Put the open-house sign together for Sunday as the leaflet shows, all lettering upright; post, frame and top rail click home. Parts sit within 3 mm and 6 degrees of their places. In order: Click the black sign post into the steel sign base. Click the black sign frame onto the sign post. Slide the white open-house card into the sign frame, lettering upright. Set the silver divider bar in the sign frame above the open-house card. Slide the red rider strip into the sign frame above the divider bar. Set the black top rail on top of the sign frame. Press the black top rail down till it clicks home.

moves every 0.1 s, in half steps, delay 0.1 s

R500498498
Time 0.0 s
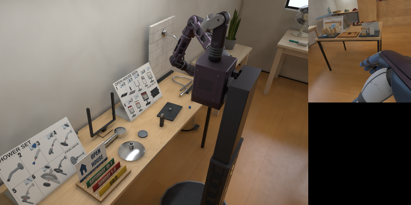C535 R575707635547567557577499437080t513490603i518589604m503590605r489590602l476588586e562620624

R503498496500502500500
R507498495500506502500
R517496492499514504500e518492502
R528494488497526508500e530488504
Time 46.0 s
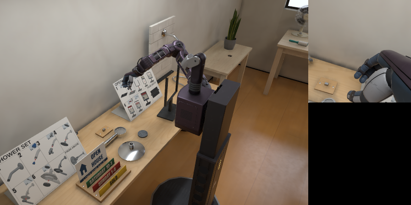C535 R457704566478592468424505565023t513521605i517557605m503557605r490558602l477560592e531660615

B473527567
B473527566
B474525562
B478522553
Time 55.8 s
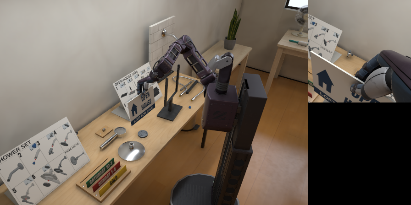C535 R489687536484591463413505549000t513534604i518545605m504544604r489542602l477542592e547641601

B469438508
B468436508
B469438508
B470439508
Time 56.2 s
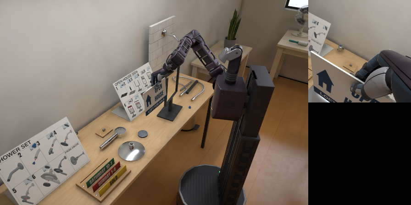C535 R509687561485591462412505547000t513534604i518545605m504544604r489542602l477542592e563641625

B471441508
B472444507
B474449506
B476453506
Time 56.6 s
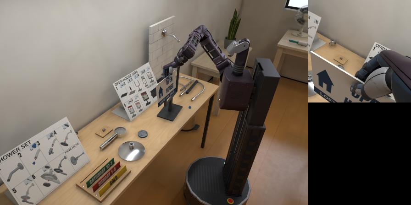C535 R523687579486591462411505545000t513534604i518545605m504544604r489542602l477542592e578641646

B479457506
B482462505
B484468504
B487475503
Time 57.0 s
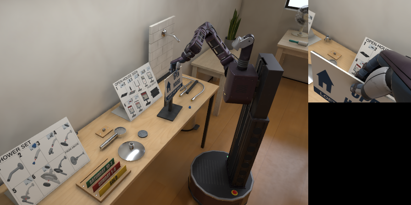C535 R534687594487591462410505543000t513534604i518545605m504544604r489542602l477542592e587641661

B491482502
B495489502
hold
hold
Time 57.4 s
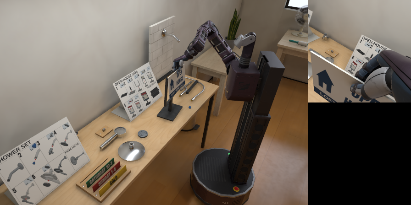C535 R536687597487591462410505543000t513534604i518545605m504544604r489542602l477542592e590641666

hold
hold
hold
hold
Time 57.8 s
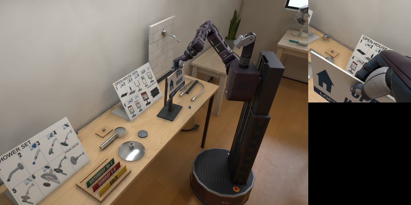C535 R536687597487591462410505543000t513534604i518545605m504544604r489542602l477542592e590641666

hold
hold
R502482498
R502462502e519482496
R500442514502498502500e532474502
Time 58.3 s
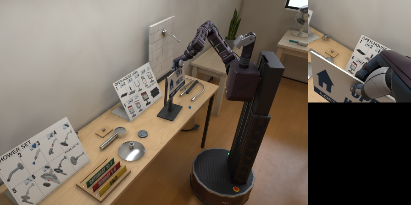C535 R536685597487592462410505543000t513534604i518545605m504544604r489542602l477542592e591639666

R500430528502496502500e534480517
R499436552503494505500
R498446574505492507500
R496462588505492507500
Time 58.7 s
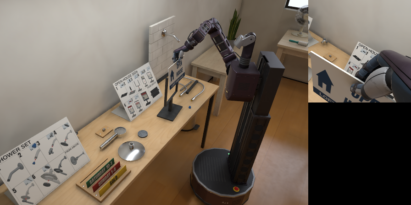C535 R535670608486592464408501539000t513534604i518545605m504544604r489542602l478542592e598638674

R496472590505492507500
R497478582505490507500
R498480572505492507500e527518552
R499490550505496505500
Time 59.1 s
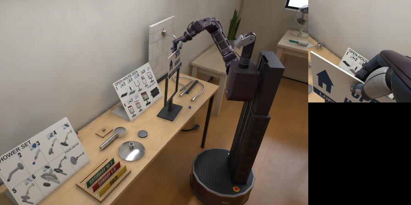C535 R534665625484592465406496533000t513534604i518545605m504544604r489542602l478542592e604642688

R500500528504498503500
R498504512502498500500
hold
hold
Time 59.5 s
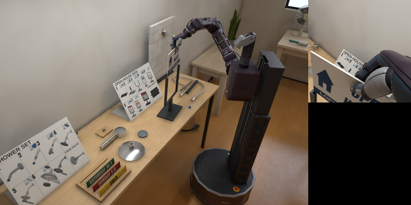C535 R534665632483593467405494531000t513534604i518545605m504544604r489542602l478542592e605644691

hold
hold
hold
hold
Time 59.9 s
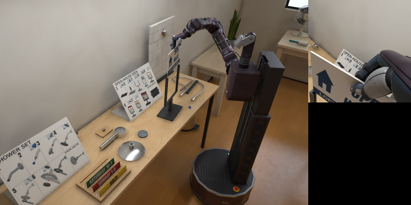C535 R534665632483593467405494531000t513534604i518545605m504544604r489542602l478542592e605644691

R501498496
hold
hold
hold
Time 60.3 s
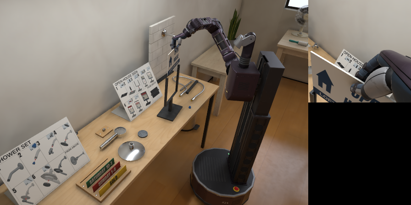C535 R534665631483593467405494531000t513534604i518545605m504544604r489542602l478542592e605644691

R503512496500500502500
R501524494
R499524492
R497520490
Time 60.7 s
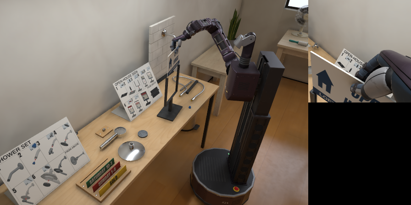C535 R534669631482592466405493531000t513534604i518545605m504544604r489542602l478542592e604645692

R499520494500500502500
R502520498498500502500
R504512501
R502504498
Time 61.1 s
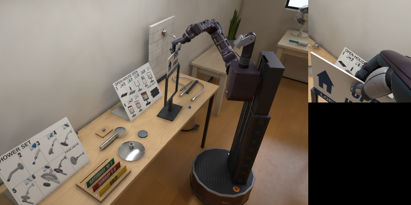C535 R534673631481592465405493531000t513534604i518545605m504544604r489542602l478542592e604647693

hold
hold
R502516502498500502500
R503536506494500503500
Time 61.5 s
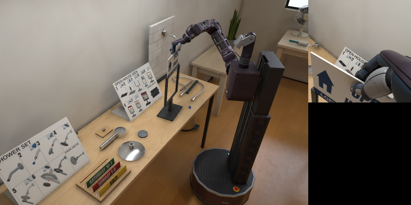C535 R534674631481592465405493532000t513534604i518545605m504544604r489542602l478542592e604647694

R503558506e503520523
R502576502498500502500e498520516
R503584496t498512496
R503588496
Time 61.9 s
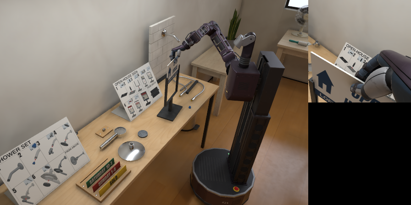C535 R534692632480590462406492532000t513533604i518545605m504544604r489542602l478542592e603652698

R500588498
R500588498
R500588498e475532505
R501588496
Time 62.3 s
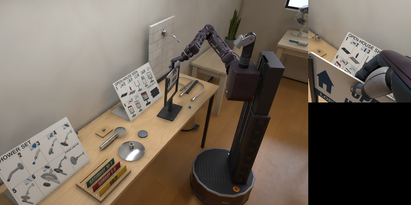C535 R534709632480590462405492532000t512533605i518545605m504544604r489542602l478542592e598660700

R501576496
R500564498
R500542498500502500500
R502524498
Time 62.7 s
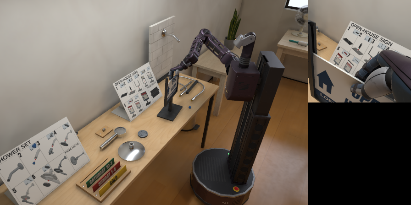C535 R534724632479590462406492532000t512533605i517545605m504544604r489542602l478542592e593667700

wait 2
R501502496
hold
Rt500509496i500494497m500498499
Rt500503499i500498499m500499500r500499500
Rt500499500i500501500m500501500r500501500l500501500
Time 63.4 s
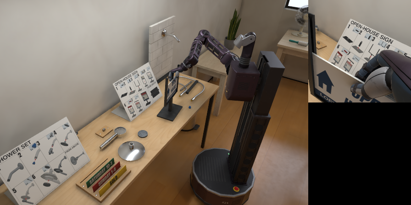C535 R534724632479590462406492532000t513532605i518546605m504544604r489542602l478542592e592668700

Rt500497500i500503500m500503500r500504500l500503500
Rt500495500i500505500m500505500r500505500l500505500
Rr500505500
Rr500506500l500508500
Rm500502501l500506500
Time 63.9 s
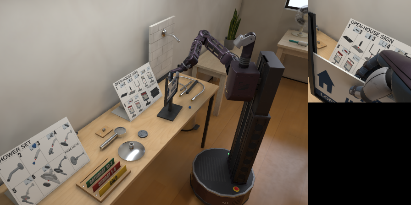C535 R534725632480590462406492532009t513528605i518550605m504549604r489548602l478546592e592668700

Rl499506500
hold
Rm500501500
hold
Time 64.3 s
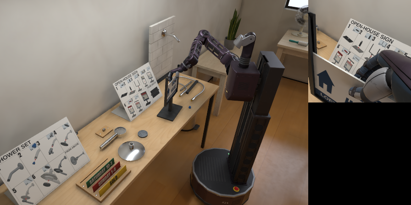C535 R534725632479590462406492532010t513527605i518551605m504551605r489551602l477554592e592668700

hold
R502484498t500498500i500503500m500503500r500503500l500502500
R502466500t500495500i500505500m500505500r500505500l500505500e514476498
R502452500e520468499
R502440498e523468497
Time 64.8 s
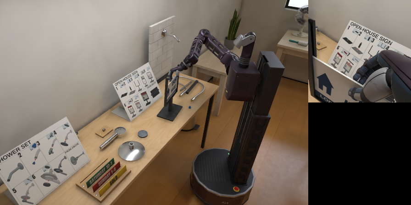C535 R534718632479590462406492532018t513524605i518555605m504555605r489555602l477558592e595664700

R500422498e529464498
R500404498e531458494
R501396496e531458492
R502394498i500501500e529462492
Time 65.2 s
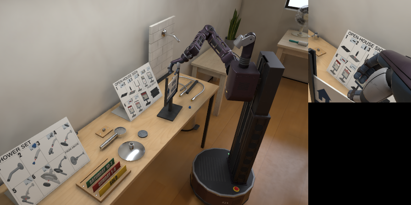C535 R534699632479590462406492533020t513523605i518556605m504556605r489556602l477558592e601655699

R507398509502500500500e533468496
R513408526502502500500t500499500m500501500r500501500
R525446554502506498500
R536488578503508496500t500499500i500501500m500501500r500501500l500501500
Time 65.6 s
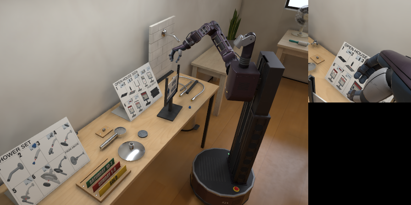C535 R537680639479591464406492534022t513522605i518557605m504556605r489557602l477558592e609652701

R541522584505508495500m500501500r500501500
R539544582505508495500t500499500i500501500m500501500r500501500l500501500e551548551
R536556576505508495500l500501500
R535562571505508495500t500499500i500501500m500501500r500501500l500501500
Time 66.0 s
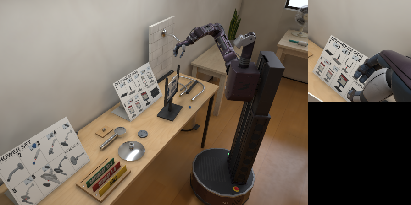C535 R545688657480592467408495540024t513521605i518558605m504558605r489558602l477560592e620662713

R535566571505508495500
R534568573505506497500t500499500i500501500m500501500r500501500l500501500
R533566571505506497500
R533568569505508495500t500499500i500501500m500501500r500501500l500501500
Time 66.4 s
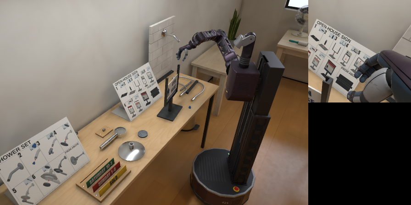C535 R553703674481594471410496544025t512520605i518559605m504559605r489559602l477561592e631680721

R533570569505508495500t500499500
R533568569505506497500t500499500i500501500m500501500r500501500l500501500
R535568569505506497500t500499500
R533566569505508495500t500499500m500501500r500501500l500501500e563564495
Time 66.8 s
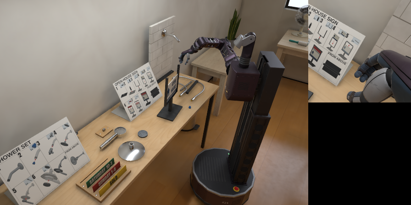C535 R559717688482595474412497548027t512520605i518559605m504559605r489560602l477561592e644699723

R533568571505508495500t500499500e568546489
R532568573505508497500t500499500i500501500m500501500r500501500l500501500e569540485
R532566573505508497500
R533566571505508497500t500499500m500501500l500501500
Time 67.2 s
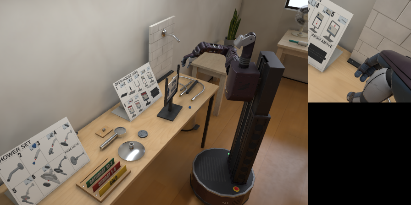C535 R566732704484596477415498553029t512519605i518560605m504560605r489561602l477562592e658708720

R533570569505508497500
R531574567503508496500t500499500i500501500r500501500l500501500e541528479
R528578560503506496500e531524482
R525584554505506497500e522516487
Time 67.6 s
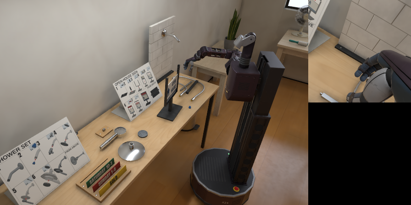C535 R574750722485597480418500558031t512518605i518561605m504561605r489562602l477563592e668714716

R521592541e511512491
R514596528502504498500e505512495
R506596515e494500503
R499586504e478482513
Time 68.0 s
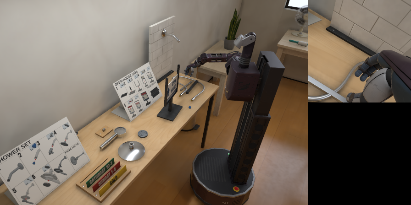C535 R577768729486597482420500560031t512518605i518562605m504561605r489562602l477563592e669715715

R500566498e472476516
R501544496e476482513
R499522496
R498506498
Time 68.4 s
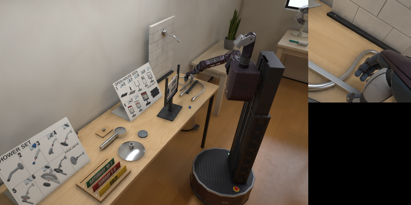C535 R578781729487597482420500560031t512518605i518562605m504561605r489562602l477563592e664712718

hold
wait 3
R498498500
hold
R498500498
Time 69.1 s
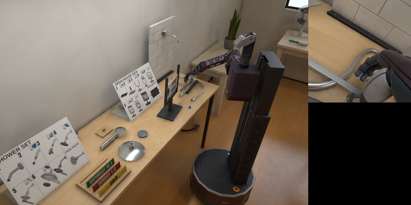C535 R577781729486597482420500560031t512518605i518562605m504561605r489562602l477563592e664712718

hold
hold
R498512498t501501500r500499500l500499500e485492506
R498526498t501503500i500497500m500497500r500497500l500497500e476482511
R498528500t501505499i500498500m500499500e472478512
